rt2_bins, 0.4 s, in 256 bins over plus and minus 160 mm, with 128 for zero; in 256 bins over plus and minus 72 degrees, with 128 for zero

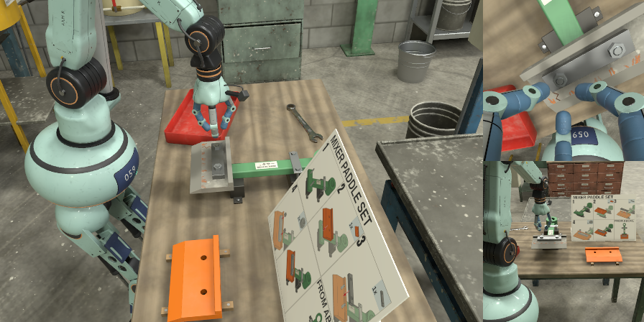R 365 -20 176, 0 1 -100, -67 -74 -1, 31, tips 0 -25 147, 20 11 147, -20 11 147. Base. Camera 683 -880 783, -22 75 -62, 97 24 -4

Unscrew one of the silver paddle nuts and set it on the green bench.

0 128 131 104 128 128 129 196 128 128 128 128 128 128 128 128 128 128 128 128
